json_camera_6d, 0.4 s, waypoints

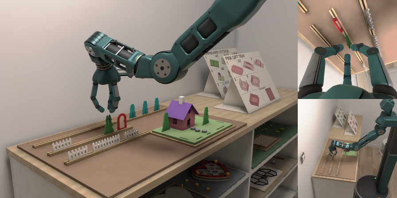R -149 32 1072, 1 97 23, -22 23 -95, 24, tips 0 -21 152, 17 10 152, -18 10 152. Base. Camera 1193, -1 -97 -23
{"arm": {"position": [-0.149, 0.032, 1.072], "rotation": [0.976, 0.042, -0.213, -0.216, 0.227, -0.950], "gripper": 0.024, "thumb": [0.000, -0.021, 0.152], "index": [0.017, 0.010, 0.152], "middle": [-0.018, 0.010, 0.152]}, "base": [0.000, 0.000, 0.000]}

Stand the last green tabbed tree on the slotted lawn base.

{"arm": {"position": [-0.149, 0.054, 1.076], "rotation": [0.976, 0.043, -0.213, -0.217, 0.227, -0.950], "gripper": 0.024, "thumb": [0.000, -0.020, 0.152], "index": [0.016, 0.010, 0.152], "middle": [-0.017, 0.010, 0.152]}, "base": [0.000, 0.000, 0.000]}
